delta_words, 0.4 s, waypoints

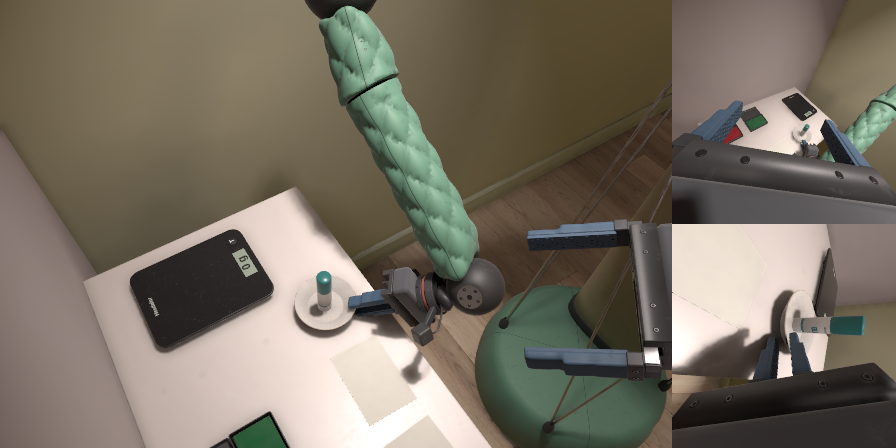R 42 836 453, -84 53 12, -52 -85 8, 17. L 182 418 238, -90 39 21, 23 0 97, 110. Camera 858, 0 80 60, 100 0 0

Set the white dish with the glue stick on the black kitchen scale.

R left 3 away 1 tipaway 0 close 17 L right 0 tipaway 0
